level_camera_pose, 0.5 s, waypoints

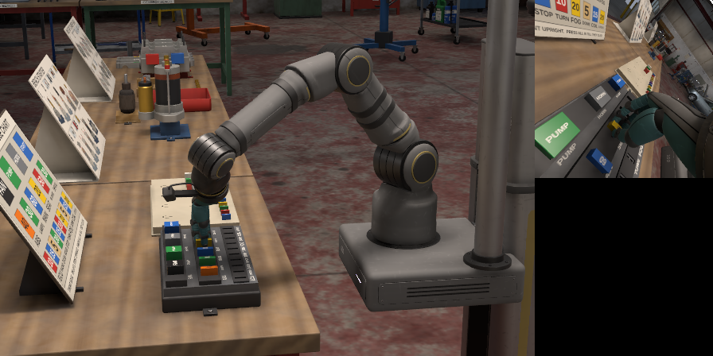R -127 582 1560, 2 100 1, -17 -1 99, 3, tips 12 29 104, 23 45 104, 4 45 105. Base. Camera 628, 0 29 96, 100 1 0
R468645640502600501483499599003t500500500i500500500m500500500 B500500500

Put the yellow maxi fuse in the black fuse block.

R468645640502600501483499598000t504523489i495491496m500489494
